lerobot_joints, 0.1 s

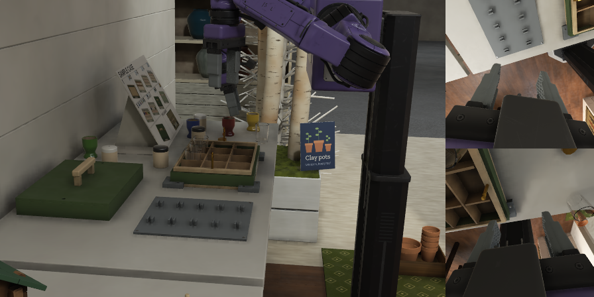R joints 119 29 46 119 -42 -68 87, 349 -104 138, -26 1 -97, -3 -100 -1, 66. L joints 142 102 62 126 -19 -154 63, 339 420 319, 0 0 -100, -50 -87 0, 57. Torso joints 832. Base. Camera 222 1701 533, 9 -96 -28, -100 -10 2
{"right_j1.pos": 119.4, "right_j2.pos": 28.7, "right_j3.pos": 45.8, "right_j4.pos": 119.2, "right_j5.pos": -42.4, "right_j6.pos": -67.5, "right_j7.pos": 86.7, "right_grip.pos": 70, "left_j1.pos": 142.1, "left_j2.pos": 102.5, "left_j3.pos": 62.5, "left_j4.pos": 126.4, "left_j5.pos": -19.0, "left_j6.pos": -153.5, "left_j7.pos": 62.6, "left_grip.pos": 61, "t1.pos": 832.1, "forward.pos": 0.0, "left.pos": 0.0, "turn_left.pos": 0.0}

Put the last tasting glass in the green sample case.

{"right_j1.pos": 119.8, "right_j2.pos": 38.8, "right_j3.pos": 39.2, "right_j4.pos": 125.1, "right_j5.pos": -43.5, "right_j6.pos": -70.6, "right_j7.pos": 81.9, "right_grip.pos": 74, "left_j1.pos": 142.2, "left_j2.pos": 102.6, "left_j3.pos": 62.2, "left_j4.pos": 126.5, "left_j5.pos": -19.3, "left_j6.pos": -153.4, "left_j7.pos": 62.5, "left_grip.pos": 61, "t1.pos": 833.1, "forward.pos": -0.1, "left.pos": 0.0, "turn_left.pos": 0.0}
